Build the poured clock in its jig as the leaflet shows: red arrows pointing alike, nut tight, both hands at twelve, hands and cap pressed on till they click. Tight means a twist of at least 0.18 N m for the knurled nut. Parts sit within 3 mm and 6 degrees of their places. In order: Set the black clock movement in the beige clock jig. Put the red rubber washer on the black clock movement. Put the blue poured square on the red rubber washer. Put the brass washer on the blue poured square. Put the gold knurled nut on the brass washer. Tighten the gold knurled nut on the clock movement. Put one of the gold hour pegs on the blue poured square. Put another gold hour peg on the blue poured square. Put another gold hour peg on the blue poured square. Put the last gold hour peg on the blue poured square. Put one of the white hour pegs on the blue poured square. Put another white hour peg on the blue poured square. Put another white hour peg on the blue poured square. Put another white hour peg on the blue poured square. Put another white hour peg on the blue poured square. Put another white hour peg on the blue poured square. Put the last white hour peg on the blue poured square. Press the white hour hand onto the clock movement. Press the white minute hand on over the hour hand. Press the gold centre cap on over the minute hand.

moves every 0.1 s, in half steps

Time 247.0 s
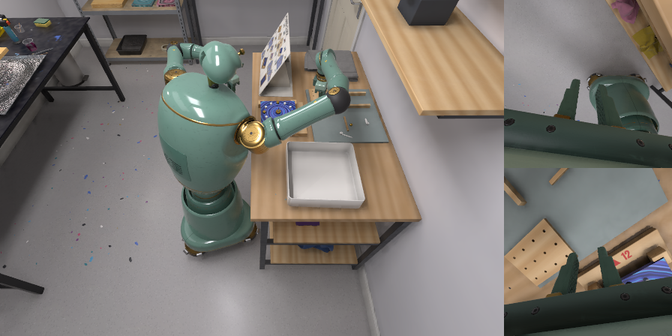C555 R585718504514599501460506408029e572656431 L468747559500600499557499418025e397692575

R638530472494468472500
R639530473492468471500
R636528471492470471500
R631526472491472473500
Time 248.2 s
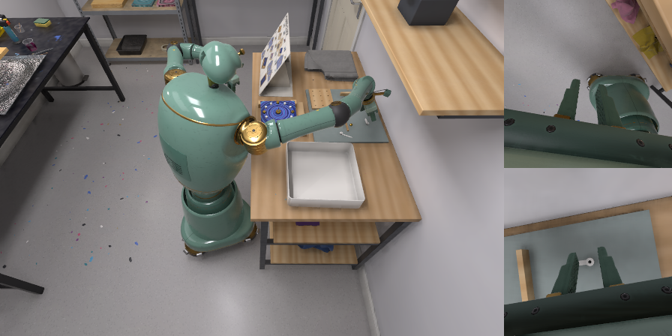C555 R645733491549587502504499400029e576673433 L468747559500600499557499418025e397692575

R500504500501500498500
hold
hold
R496514500500506500500
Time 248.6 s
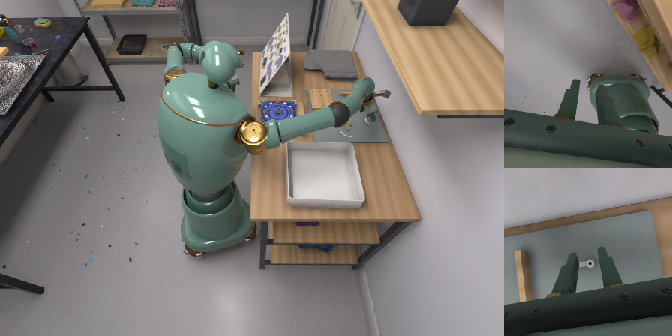C555 R646735491550587502505500400029e576673433 L468747559500600499557499418025e397692575

R492530503501510498500
R492538503501510498500
R493534502500506500500
R496528499
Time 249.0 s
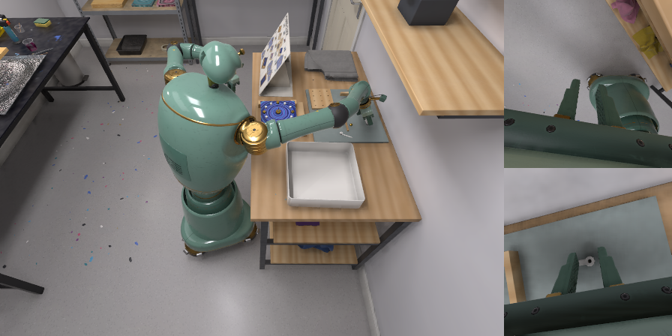C555 R645742492550587499498500400029e576676435 L468747559500600499557499418025e397692575

R498520499
R498510499
hold
hold
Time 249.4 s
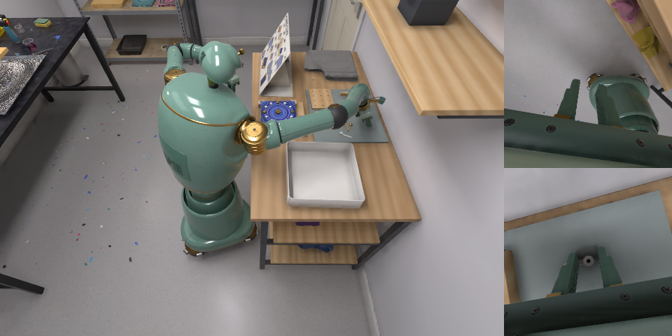C555 R644744492550586499498500400029e576678435 L468747559500600499557499418025e397692575

R498500499
R498496499
hold
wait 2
R500498500
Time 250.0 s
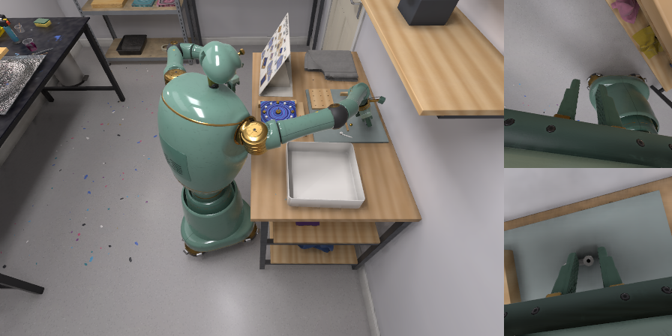C555 R644744492550587499498500400029e576677435 L468747559500600499557499418025e397692575

R500498500500500500471
hold
hold
hold
R498496499
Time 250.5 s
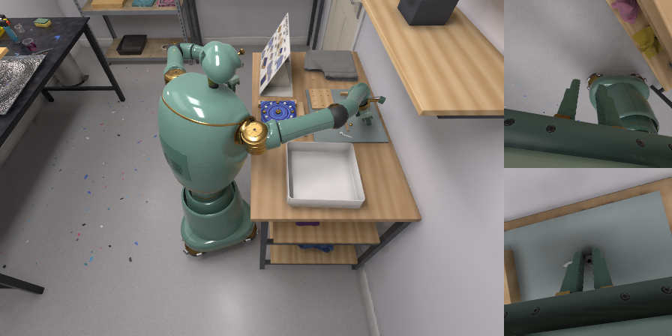C555 R644744492550587499498500400014e576677435 L468747559500600499557499418025e397692575

R498484499500502500500
R494472498502504501500
R474466501502508501500e497466492
R452464501501514503500e495458490
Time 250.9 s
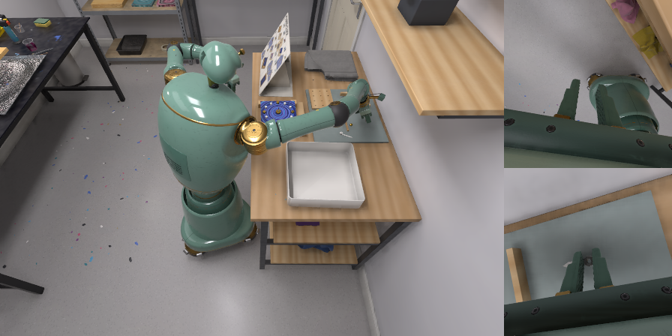C555 R641738492550587498494501400014e576673434 L468747559500600499557499418025e397692575

R428464502502522507500e497466486
R410466506503530510500e494468487
R392464507505538510500e492462499
R378464510505544510500e487460510
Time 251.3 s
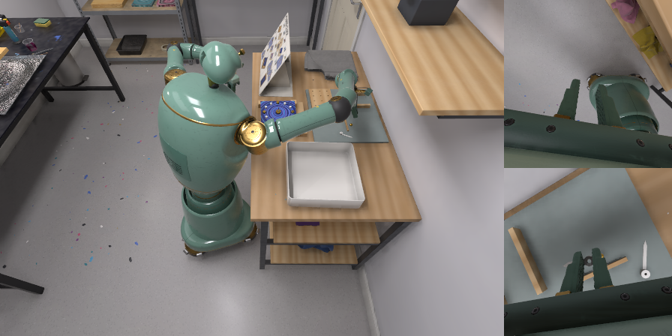C555 R621731493543590490471503404014e575665432 L468747559500600499557499418025e397692575

R373466511502550511500
R373466511500554511500
R371468512501558509500
R373470513499558508500
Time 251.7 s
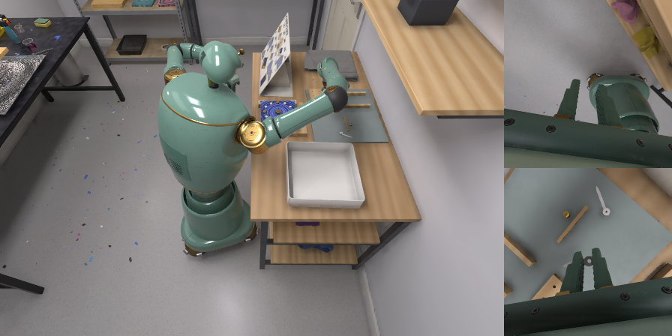C555 R595724496531592476436502423014e571658437 L468747559500600499557499418025e397692575

R370472514498558506500
R371476512495558502500
R366478512493558502500
R368478513493556502500
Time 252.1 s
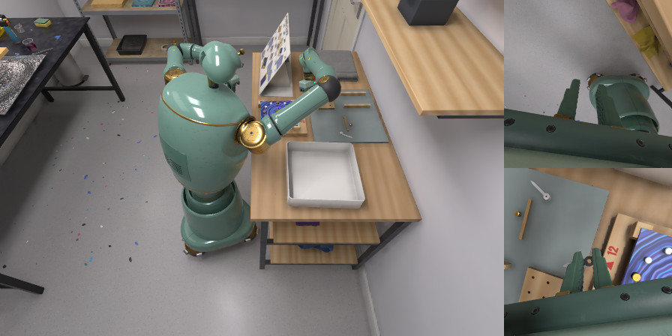C555 R568719498518591463410500455014e566654446 L468747559500600499557499418025e397692575

R377482512491550501500
R387488510492544499500
R396494509492536499500
R405496508492530499500
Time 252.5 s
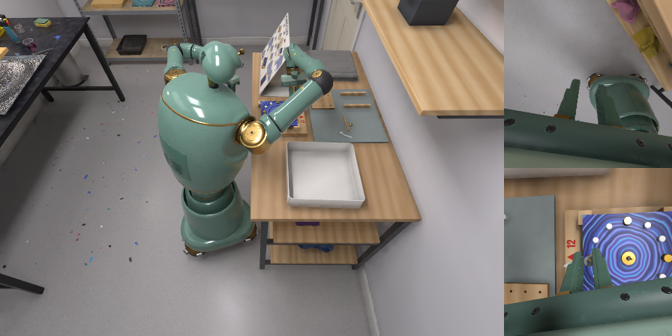C555 R545716500508588454401500483014e561655456 L468747559500600499557499418025e397692575

R416500506494526500500
R429506505496522500500
R445514504497516501500
R458518503498512499500
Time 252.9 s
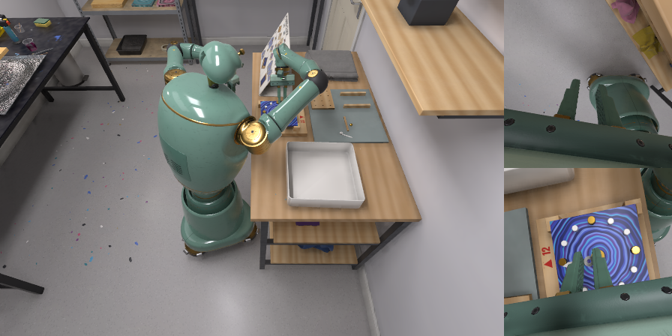C555 R531718502501587450400500497014e558658462 L468747559500600499557499418025e397692575

R476520501
R492520499
R498512499
hold
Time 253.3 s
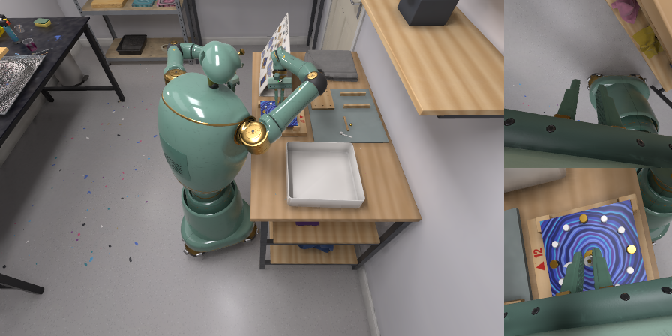C555 R529722502501587450400500499014e558662464 L468747559500600499557499418025e397692575

R498498499500502500500
hold
hold
R501500498
R500502496
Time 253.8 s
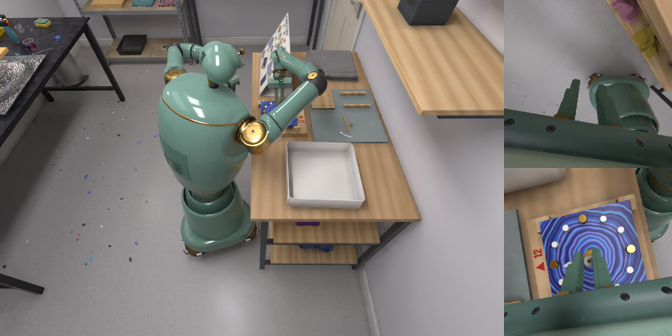C555 R529722502500587450400500500014e558662464 L468747559500600499557499418025e397692575

R500502494
R501502492
R501502492
R500506494
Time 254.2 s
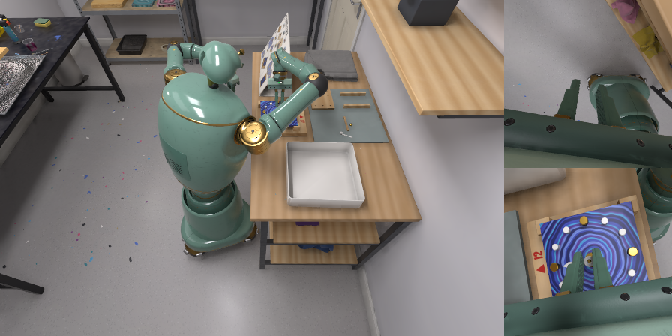C555 R529722500500587450400501500014e559662463 L468747559500600499557499418025e397692575

R499508497
R498508499
R498508499
R498510499
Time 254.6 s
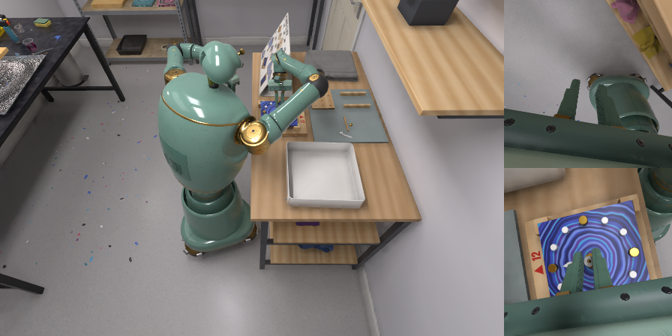C555 R529724500500587450400500500014e559664463 L468747559500600499557499418025e397692575

R501510498
R501510498
R498510499
R498510499
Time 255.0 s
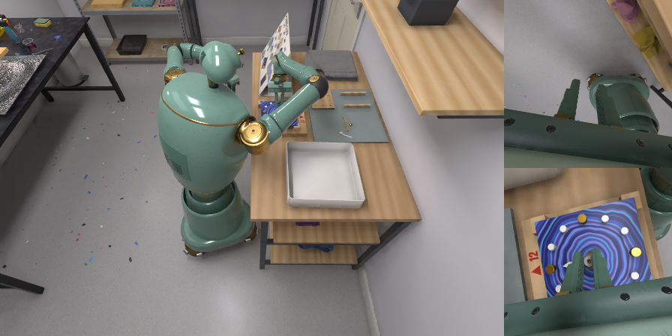C555 R529727500500587450400500500014e560665463 L468747559500600499557499418025e397692575

R500510500
R501508498
R501510498
R501510498
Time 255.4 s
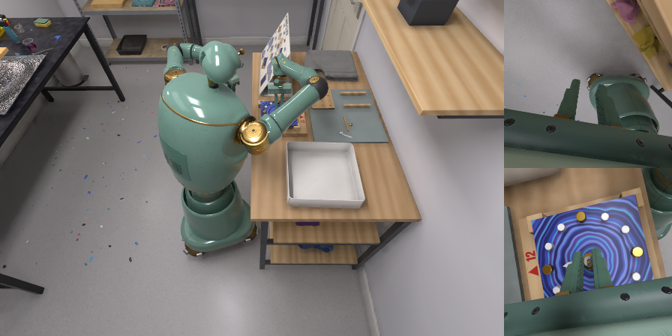C555 R529729500500587450400500500014e560667463 L468747559500600499557499418025e397692575

R501510498
hold
R501506498
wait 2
R501502498
R501500498
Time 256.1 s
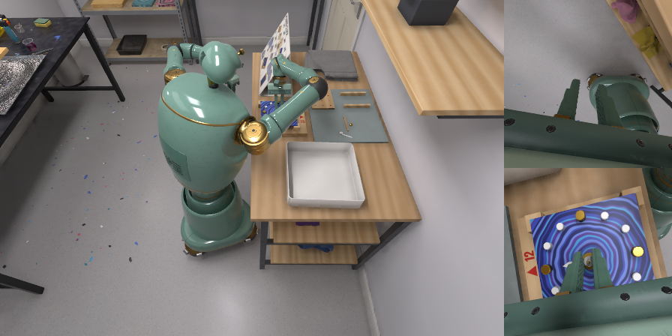C555 R529729500500586450400500500014e560667464 L468747559500600499557499418025e397692575

R501498498
hold
hold
hold
R501500498
hold
R501502498
hold
hold
R501500498
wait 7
R500500500500500500515
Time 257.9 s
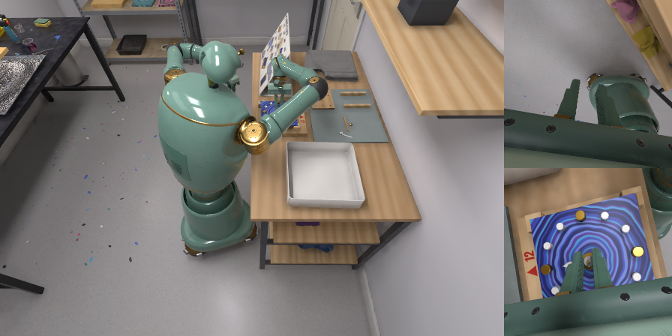C555 R529729500500587450400500500014e560667463 L468747559500600499557499418025e397692575

hold
R499498497
R499498497
R498494499
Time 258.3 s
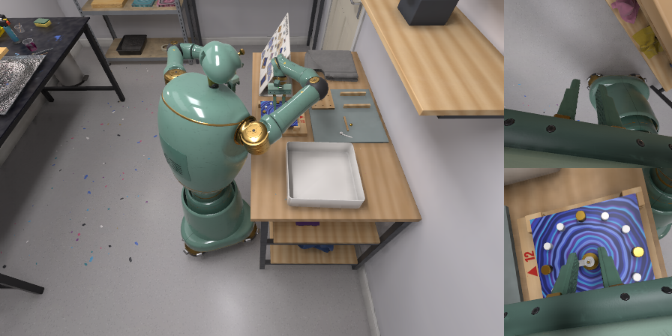C555 R529729500500587450400500500029e560667463 L468747559500600499557499418025e397692575

R500480500
R505464498500498500500
R523452496504494501500
R548454493507490505500
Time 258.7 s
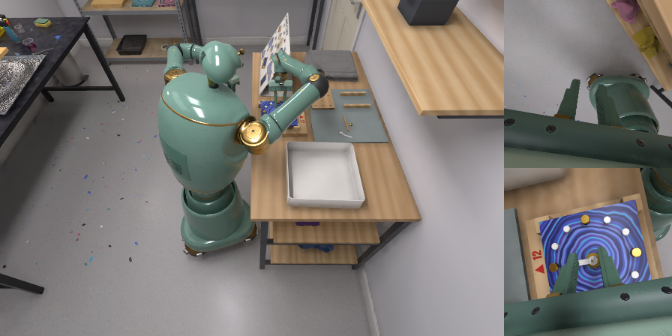C555 R531723500501587451400500498029e560663461 L468747559500600499557499418025e397692575

R583474485512482509500
R609496478516474513500
R622510472521468512500
R622516468523466513500
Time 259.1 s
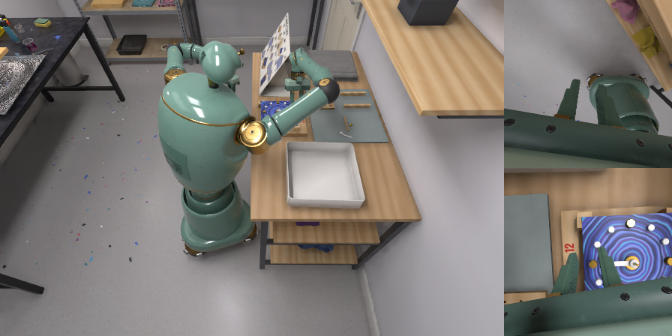C555 R553721496500592461402492481029e568659447 L468747559500600499557499418025e397692575

R620520463525462512500
R620522461526460510500
R615522457525460508500
R612524455523460507500
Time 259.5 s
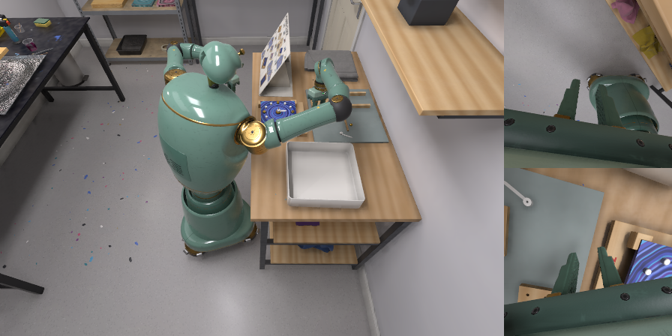C555 R578725488500598479413490452029e575663427 L468747559500600499557499418025e396692575

R603524456522464504500
R593522459521468502500
R581522463517474500500
R571522467513480501500
